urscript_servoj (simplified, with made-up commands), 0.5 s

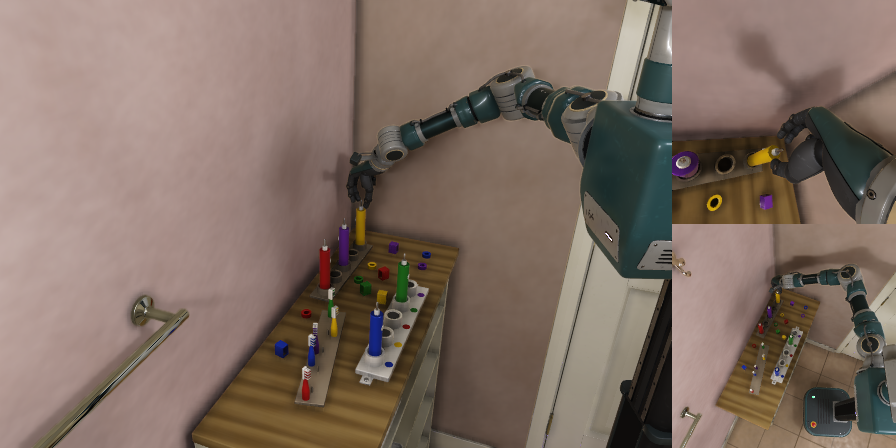R joints 59 84 -89 72 56 -39 69, 454 -664 1021, 0 0 -100, 58 -82 0, 33, tips 15 23 124, 24 71 125, 6 72 125, -10 40 66, -21 39 59. Torso joints 902. Base. Camera 489 792 1703, 2 -89 -46, -100 -3 1
servoj([1.0335, 1.4577, -1.5514, 1.2607, 0.9830, -0.6724, 1.1980])
rq_move(167)
set_thumb([0.015, 0.023, 0.124])
set_index([0.024, 0.071, 0.125])
set_middle([0.006, 0.072, 0.125])
set_ring([-0.010, 0.040, 0.066])
set_little([-0.021, 0.039, 0.059])
set_torso([0.902])
set_base([0.000, 0.000, 0.0000])

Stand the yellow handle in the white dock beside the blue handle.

servoj([0.9700, 1.3986, -1.5716, 1.1857, 0.9563, -0.5965, 1.2540])
rq_move(161)
set_thumb([0.015, 0.021, 0.125])
set_index([0.024, 0.072, 0.126])
set_ring([-0.010, 0.040, 0.065])
set_base([0.000, 0.000, 0.0001])
